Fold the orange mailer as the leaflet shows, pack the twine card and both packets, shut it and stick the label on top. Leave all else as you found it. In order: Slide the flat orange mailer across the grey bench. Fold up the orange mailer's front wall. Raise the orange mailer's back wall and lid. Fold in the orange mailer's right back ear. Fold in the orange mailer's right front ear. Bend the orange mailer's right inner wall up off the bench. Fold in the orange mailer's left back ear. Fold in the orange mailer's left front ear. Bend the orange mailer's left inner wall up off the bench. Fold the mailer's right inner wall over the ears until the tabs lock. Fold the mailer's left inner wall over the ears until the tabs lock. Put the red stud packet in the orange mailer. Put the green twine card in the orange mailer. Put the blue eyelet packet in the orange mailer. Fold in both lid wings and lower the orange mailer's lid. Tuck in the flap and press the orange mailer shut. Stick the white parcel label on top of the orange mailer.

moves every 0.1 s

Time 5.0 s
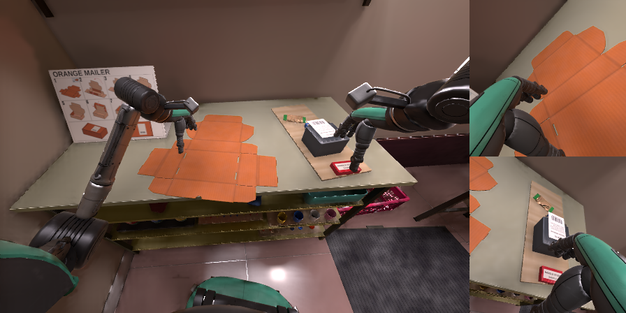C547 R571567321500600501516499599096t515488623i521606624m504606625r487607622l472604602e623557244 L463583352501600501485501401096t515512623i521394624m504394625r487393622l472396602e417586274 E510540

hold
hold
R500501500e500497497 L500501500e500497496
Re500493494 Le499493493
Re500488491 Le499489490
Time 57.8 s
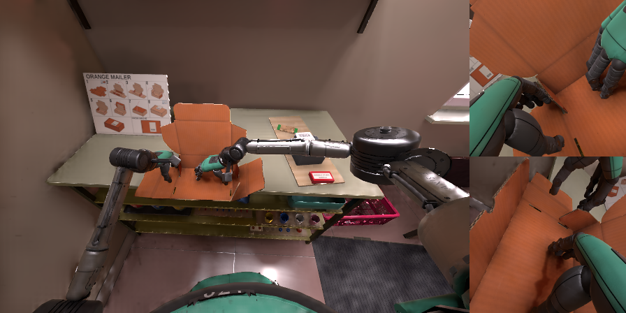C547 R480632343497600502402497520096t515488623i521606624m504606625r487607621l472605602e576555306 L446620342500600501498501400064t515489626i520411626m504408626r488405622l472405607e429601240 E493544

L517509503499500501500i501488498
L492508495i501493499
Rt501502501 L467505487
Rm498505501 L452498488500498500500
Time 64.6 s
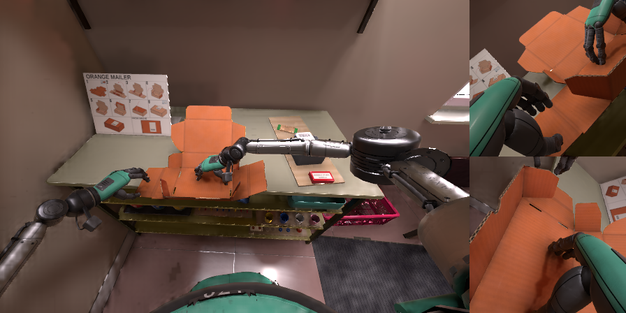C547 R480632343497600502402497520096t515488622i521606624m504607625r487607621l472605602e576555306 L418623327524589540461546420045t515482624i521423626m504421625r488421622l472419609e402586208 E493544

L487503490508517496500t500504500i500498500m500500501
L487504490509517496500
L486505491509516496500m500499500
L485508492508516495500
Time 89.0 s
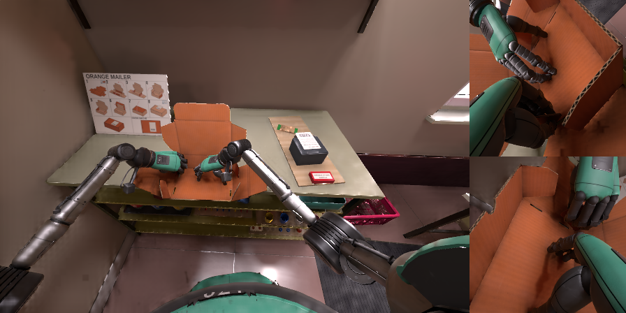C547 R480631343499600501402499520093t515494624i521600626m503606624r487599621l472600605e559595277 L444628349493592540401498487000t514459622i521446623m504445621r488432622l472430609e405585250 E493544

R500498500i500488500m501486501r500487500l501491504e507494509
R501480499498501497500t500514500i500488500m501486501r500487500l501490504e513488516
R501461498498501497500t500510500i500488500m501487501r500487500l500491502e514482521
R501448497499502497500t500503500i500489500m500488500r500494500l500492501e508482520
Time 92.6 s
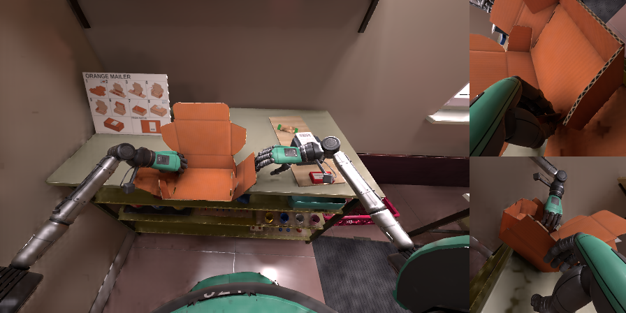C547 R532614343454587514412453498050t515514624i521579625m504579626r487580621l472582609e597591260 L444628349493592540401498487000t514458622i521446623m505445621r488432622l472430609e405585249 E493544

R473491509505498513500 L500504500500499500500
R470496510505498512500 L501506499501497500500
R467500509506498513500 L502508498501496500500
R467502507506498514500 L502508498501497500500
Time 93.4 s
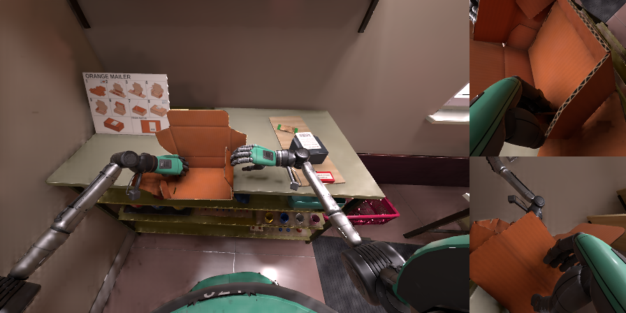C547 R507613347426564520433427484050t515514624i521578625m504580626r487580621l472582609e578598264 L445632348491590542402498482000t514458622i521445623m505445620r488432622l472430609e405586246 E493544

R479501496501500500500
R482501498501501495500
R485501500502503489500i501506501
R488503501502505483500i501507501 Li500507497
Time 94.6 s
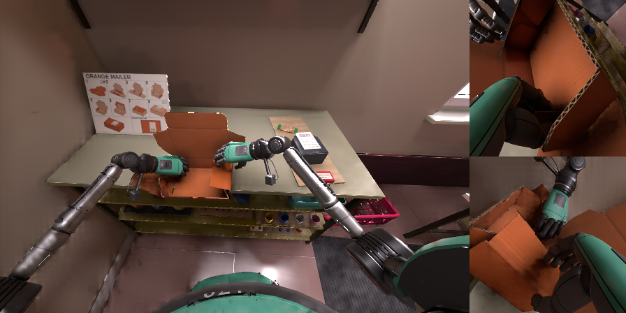C547 R498612347474590534404474496051t515514624i521581625m504580626r487580621l472582609e581595269 L445632348491590542402499481000t514458622i521445623m505445620r488432622l472430609e405587246 E493544

Ri500501500
hold
Lt502487494i500506498m500503499
Ri500499500 L499504500t501496498i500502499m500501499
L499500500t500501500i500499500m500499500r500499500l500499500
L500498500t500501500i500498500r500498500l500498500
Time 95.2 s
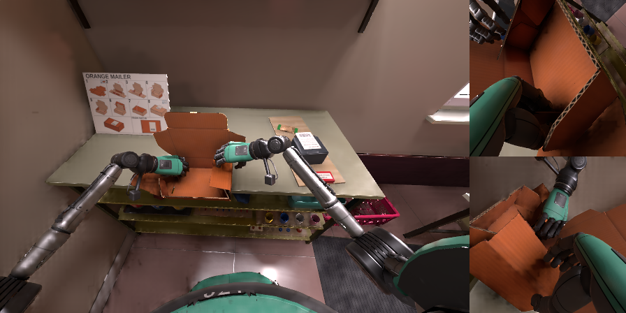C547 R498612346474590534404474496051t515514624i521581625m504580626r487580621l472582609e581595269 L445632348491591541402498481000t514459622i521444623m504445620r488432622l472430609e405587246 E493544

Ri499499501 L500497500t500501500i500498500m500498501r500497500l500497500
Ri499499501 L500496501t500501500i500497500m500497500r500497500l500497500
Ri499498501 L500493501t500507500i500494501m500494501r500495500l500495500
Ri500498500 L500484501t501512502i500493502m500492503r500498500l500497500
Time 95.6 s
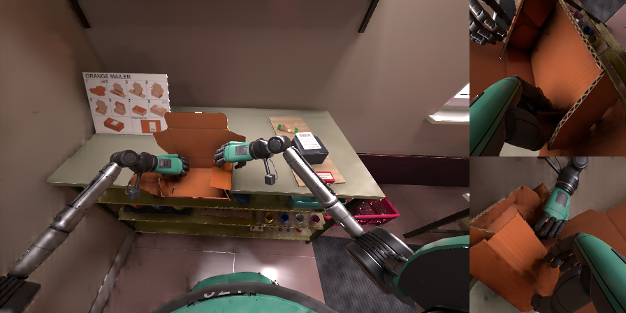C547 R498612347474590534404474496051t515514624i520581626m504580626r487580621l472582609e581595269 L445631348491591541402498482007t514462623i521441623m504441621r488428622l472426609e405586246 E493544

L499474500t501513502i500494502r500501500l500500501
Ri501497500 L498463498500501500500t501507501i500496501m500495503r500503500l500503500
L497458494500504500500i500497501r500504500l500504500
L492468487500510500500r500504500l500504500
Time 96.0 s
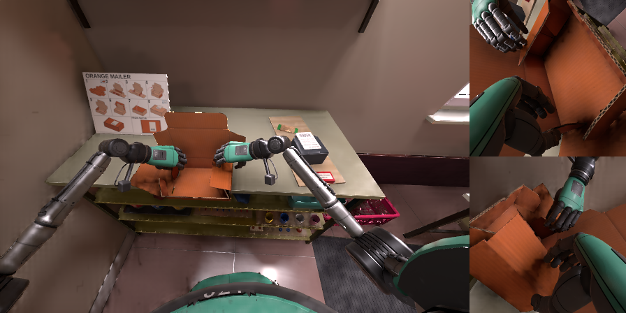C547 R498612347474590534404474496051t515514624i521581626m504580626r487580621l472582609e581595269 L445617347492591542401498484025t515474624i521434625m504434624r488430622l473427609e401583247 E493544

L488483480500515500500m500499501
Ri501496500 L486493476500518500500
L486494476500518500500
L486494477500518500500
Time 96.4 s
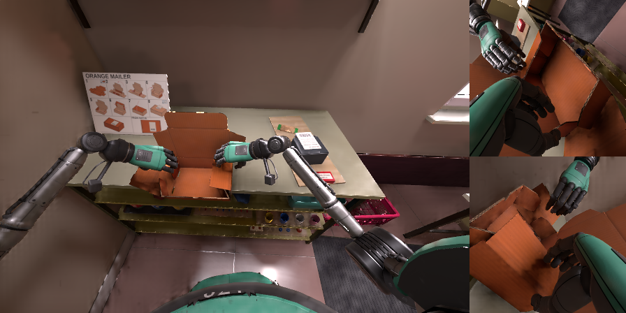C547 R498612347474590534404474496051t515514624i521580626m504580626r487580621l472582609e581595269 L440611338501590543400498506026t515473624i521433626m504433625r488432622l473430610e396579243 E493544

L487495478499517500500
Ri500496499 L492497486499512500500
L496499495
hold
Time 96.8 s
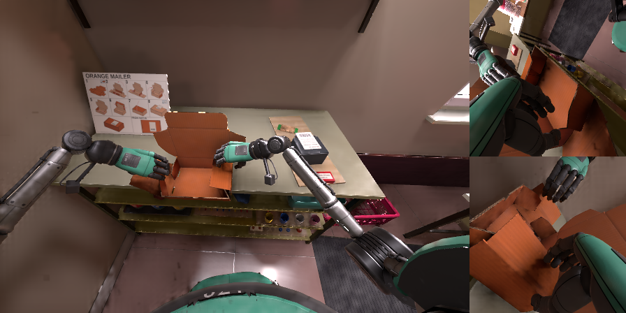C547 R498612347474590534404474496051t515514624i521580625m504580626r487580621l472582609e581595269 L437610332508590542403498523026t515473624i521433626m504433625r488432622l473430610e393576241 E493544

Ri501495500
hold
hold
L501500500
L502499499
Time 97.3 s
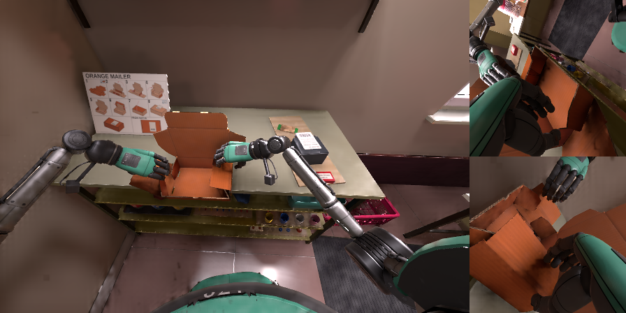C547 R497612347474590534404474496051t515514624i521580625m504580626r487580621l472582609e581595269 L437610331508591542403498522026t515473624i521433626m504433625r488432622l473430610e393576241 E493544

hold
Ri500494500
L500500500
hold
L500503500
L500518501500499500500
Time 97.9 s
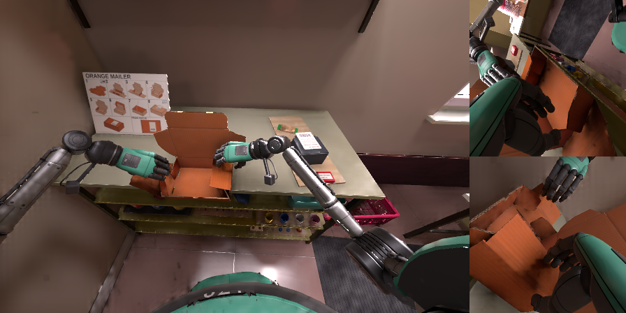C547 R497612347474590534404473496051t515514624i521580625m504580626r487580621l472582609e581595269 L437610331508591542403498522026t515473624i521433626m504433625r488432622l473430610e393576240 E493544

L501534501
Ri501494500 L501536501
L501526501
L500514500
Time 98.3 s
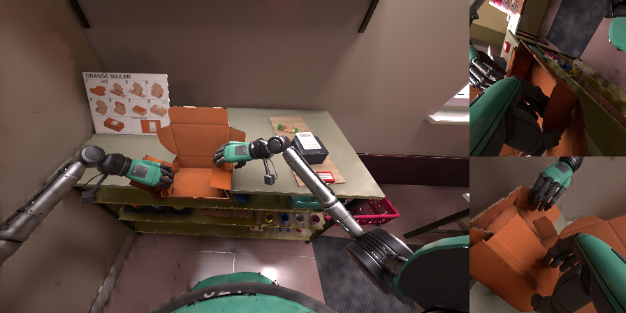C547 R497612347474590534404473496051t515514624i521580626m504580626r487580621l472582609e581595269 L438623331507591542402498521026t515473624i521433626m504433625r488432622l473430610e396580239 E493544

hold
R502505500
Ri500494499
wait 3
Ri501494500
L500499501
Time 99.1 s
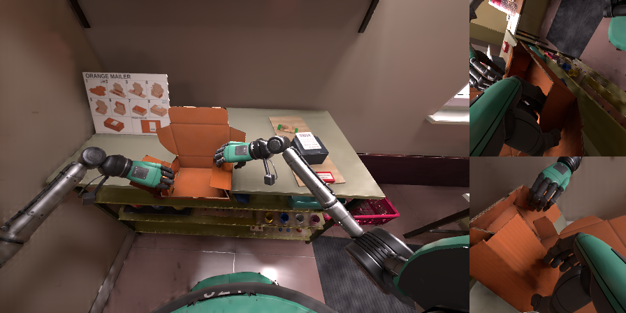C547 R497612347474590534404473496051t515514624i521579625m504580626r487580621l472582609e581595269 L438624331507591542402498521026t515473624i521433626m504433625r488432622l473430610e396580239 E493544

hold
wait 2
Lt500493501i501504500m499505500
Lt501491500i500508498m500508497
Lt501490500i500508498m500508497
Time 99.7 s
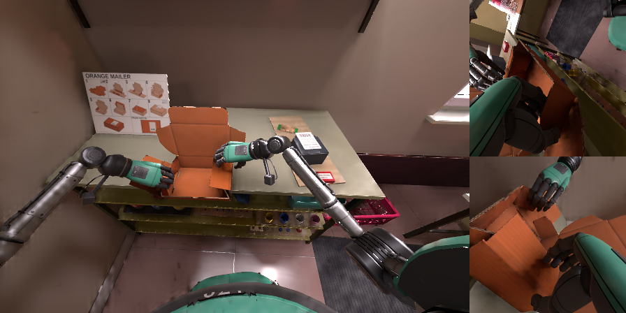C547 R497612347474590534404473496051t515514624i521579625m504580626r487580621l472582609e581595269 L437623331507591542402498521017t515469625i522436625m504437625r488432622l473430610e396580239 E493544

Lt502488498i500508498m500508497
Lt502488497i500507498m500507497
Lt502486496i500507498m500506498
Lt502485495i499508497m501506497
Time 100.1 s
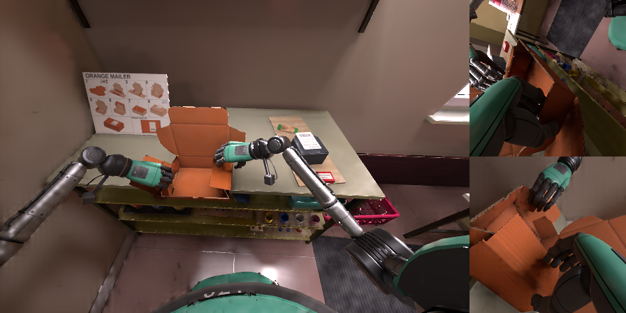C547 R497612347474590534404473496051t515514624i521579625m504580626r487580621l472582609e581595269 L437623331507591542402498521003t516461624i522441624m504446621r488432622l473430610e396580239 E493544

Lt501484495m501506498
Lt500484494m500506498
Lt500484494m500505498
Lm500506497
Ri500493499
L501501500500499500500
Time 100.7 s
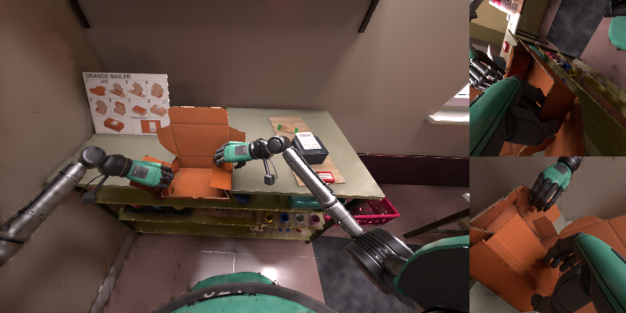C547 R497612347474590534404473496051t515514624i521579625m504580626r487580621l472582609e581595269 L437623331507591542402498521000t516459624i521441624m504450620r488432622l473430610e396580239 E493544

L504501502500495500500
Ri500494500 L508502504500492500500
Ri500495500 L511504506500489500500
L512504507500489500500t500489495m501507496
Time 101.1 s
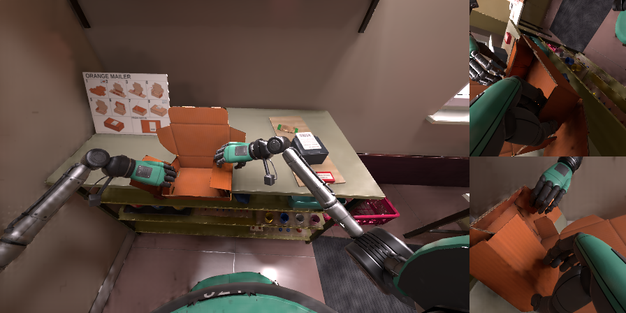C547 R498613347474590534404474496049t515514624i521576625m504580626r487580621l472582609e581595269 L440624333503591542401498512000t515459624i521443623m504449621r488432622l473430610e397581238 E493544

Ri500498500 L513506507500487500500t501483493
Ri500499500 L513507507500487500500t502480492i500504499
L509509505500491499500t501480491
Ri501500500 L504510504m499508495
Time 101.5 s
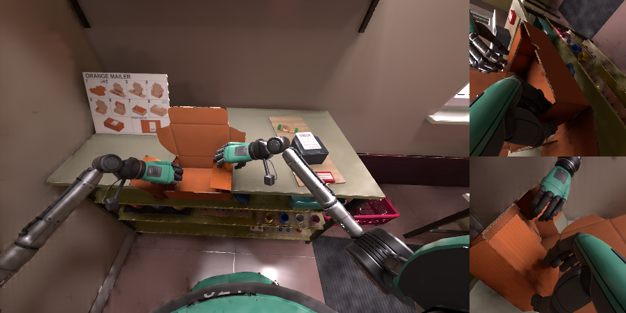C547 R498613347474591534403474496049t515514624i521576625m504580626r487580621l472582609e581595269 L444626335497591542400498496000t515460624i521447622m506446622r488432622l473430610e399583238 E493544

Ri501500500 L501508502500499500500
Ri501501500
hold
Ri500501500
R500502500t500503500i500497500m500497499r500497500l500497500
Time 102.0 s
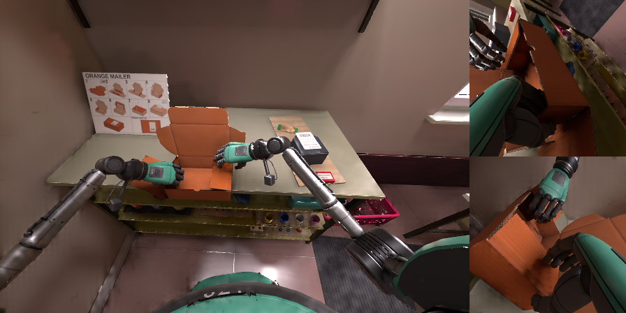C547 R498613347475591534403475497050t515514624i521578625m504580626r487580621l472582609e581595269 L444628336496591542400498495000t513459623i521447622m505445622r488432622l473430610e399584238 E493544

R498509500499500499500t500505500i500495500m500494499r500495500l500495500
R495516500500500498500m500495500l500495500
R495518500501501492500t500504500i500495500m500496500r500495500l500495500
R497515500503503486500t500504500i500496500m500496500r500495500l500495500
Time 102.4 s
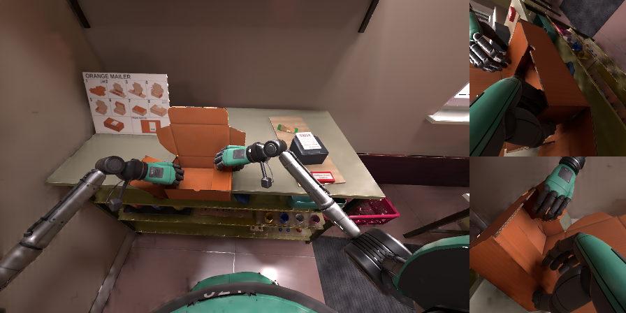C547 R496618347479592534402478497040t515519624i521573625m504574625r487575621l472577609e580595269 L444628336496591542400498495000t513459623i521447622m505445622r488432622l473430610e399584238 E493544

R498512501504505482500i500501500m500495500l500495500
R499510501505506483500t500498500m500495500r500496500l500495500
R500508501505505489500m500496500r500496500l500495500
R502506500505502495500t500499500m500501500l500497500
